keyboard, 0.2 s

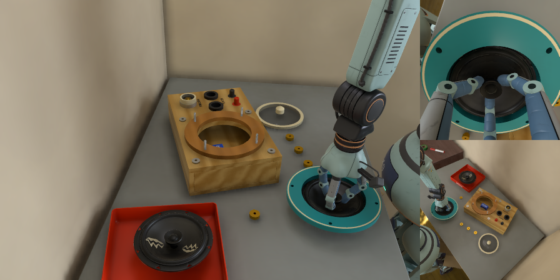R 290 635 675, 0 100 0, -100 0 5, 29, tips 0 -20 146, 21 11 146, -21 12 146. Base. Camera 688, 0 58 82, 100 -1 0

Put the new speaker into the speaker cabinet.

> r12 x15 index 0 1 0
